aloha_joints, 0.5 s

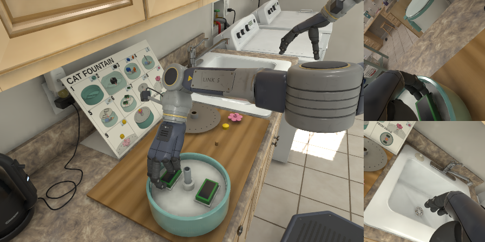R joints 28 108 -77 119 -105 94 -89, 404 -48 1145, 0 0 -100, 100 0 0, 96, tips 15 -12 123, 21 106 124, 4 106 125, -13 107 122, -28 104 102. L joints 55 91 -104 57 64 -94 101, 501 552 1000, -12 -3 -99, 18 -98 1, 55, tips 15 -12 125, 23 -82 125, 6 -82 125, -10 -43 56, -22 -42 51. Torso joints 639. Base. Camera 198 817 1441, 55 -60 -58, -77 -64 -6
[0.962, 1.587, -1.807, 0.993, 1.115, -1.633, 1.765, 0.57, 0.015, -0.012, 0.125, 0.023, -0.082, 0.125, 0.006, -0.082, 0.125, -0.010, -0.043, 0.056, -0.022, -0.042, 0.051, 0.496, 1.890, -1.338, 2.080, -1.831, 1.636, -1.547, 1.00, 0.015, -0.012, 0.123, 0.021, 0.106, 0.124, 0.004, 0.106, 0.125, -0.013, 0.107, 0.122, -0.028, 0.104, 0.102, 0.639, 0.000, 0.000, 0.000]

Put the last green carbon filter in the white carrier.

[0.962, 1.589, -1.806, 0.993, 1.115, -1.634, 1.765, 0.70, 0.015, -0.005, 0.125, 0.024, -0.088, 0.126, 0.006, -0.088, 0.126, -0.010, -0.042, 0.058, -0.021, -0.041, 0.052, 0.496, 1.890, -1.338, 2.080, -1.831, 1.636, -1.547, 1.00, 0.015, -0.012, 0.123, 0.021, 0.106, 0.124, 0.004, 0.106, 0.125, -0.013, 0.107, 0.122, -0.028, 0.104, 0.102, 0.639, 0.000, 0.000, 0.000]
